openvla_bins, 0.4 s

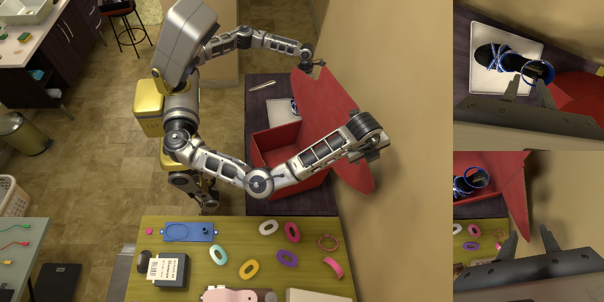R 426 18 755, 48 34 81, 83 -47 -29, 46. L 389 -284 1224, 18 73 66, 4 67 -74, 34. Base. Camera 1113, -5 -53 -85

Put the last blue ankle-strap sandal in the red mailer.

128 128 128 128 128 128 106 132 136 137 128 132 130 80 128 128 128
